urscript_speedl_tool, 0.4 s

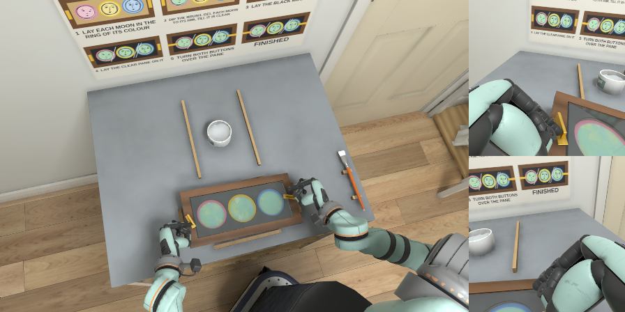R 210 903 256, -73 65 21, 27 -1 96, 0, tips 18 37 68, 15 39 104, 5 37 62. L -63 901 156, 54 65 54, 70 1 -71, 0, tips 18 -37 67, 15 -37 104, 6 -36 62. Base. Camera 980, 6 93 36, 100 -6 0

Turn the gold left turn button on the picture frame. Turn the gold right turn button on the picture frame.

speedl(in_tool([-0.001, 0.000, -0.002, 0.00, 0.00, 0.00]), a=5) # right
rq_move(255) # right
set_thumb([0.000, 0.000, 0.000]) # right
set_index([0.000, 0.000, 0.000]) # right
set_middle([0.000, 0.000, 0.000]) # right
speedl(in_tool([-0.023, -0.005, 0.016, 0.00, 0.00, 0.00]), a=5) # left
rq_move(255) # left
set_thumb([0.000, 0.000, 0.000]) # left
set_index([0.000, -0.002, 0.002]) # left
set_middle([0.000, 0.000, 0.000]) # left
set_base([0.000, 0.000, 0.000])
